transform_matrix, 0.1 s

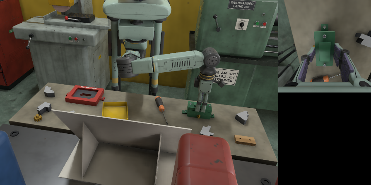R 618 318 960, 0 0 -100, 98 -18 0, 54. Base. Camera 1521 4 1594, -84 2 -54, 0 100 3
matrix: 0.182 0.983 -0.001 0.618 0.983 -0.182 0.002 0.318 0.002 -0.001 -1.000 0.960; gripper: 0.054
base: 0.000 0.000 0.000

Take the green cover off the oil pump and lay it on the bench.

matrix: 0.182 0.983 -0.001 0.618 0.983 -0.182 0.003 0.318 0.003 -0.002 -1.000 0.964; gripper: 0.044
